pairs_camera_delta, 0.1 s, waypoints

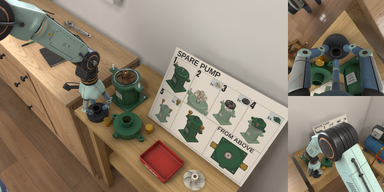R -188 43 1027, 1 66 75, 49 -65 57, 45, tips 0 -30 146, 26 15 147, -27 15 147. Camera 1625, -2 -66 -75

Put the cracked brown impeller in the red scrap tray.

position x=-1 y=-33 z=-38 rotation rx=+4.0 ry=+1.9 rz=-3.1 grip=-8 thumb thumb_x=+0 thumb_y=+4 thumb_z=-1 index index_x=-6 index_y=-3 index_z=-2 middle middle_x=+6 middle_y=-3 middle_z=-2
